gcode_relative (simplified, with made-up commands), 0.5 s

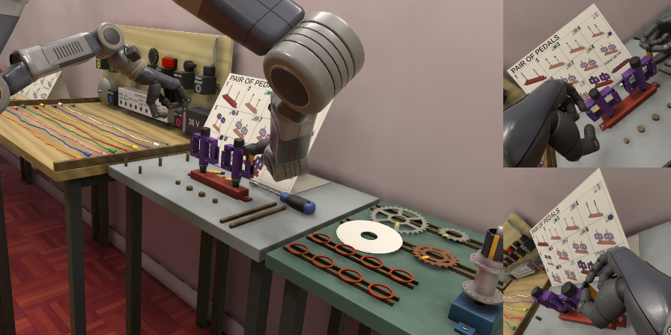R 463 -119 137, 6 96 -27, 100 -6 2, 3, tips 17 34 107, 18 58 108, 7 45 63, -10 43 57, -22 42 52. L 391 93 173, 16 -19 -97, -95 25 -21, 12, tips 17 -28 106, 18 -66 107, 6 -44 74, -10 -40 66, -22 -39 60. Base. Camera -272 -741 390, 73 61 -30, 66 -74 9

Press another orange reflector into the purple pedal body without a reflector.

T1 G91 G1 X0.7 Y-0.1 Z-6.8 A0.0 B0.0 C0.0 S5.0
T1 M100 (thumb) -1.7 -13.1 6.2
T1 M100 (index) -2.2 11.8 5.9
T2 G91 G1 X0.0 Y0.0 Z0.0 A0.0 B0.0 C0.0 S12.4
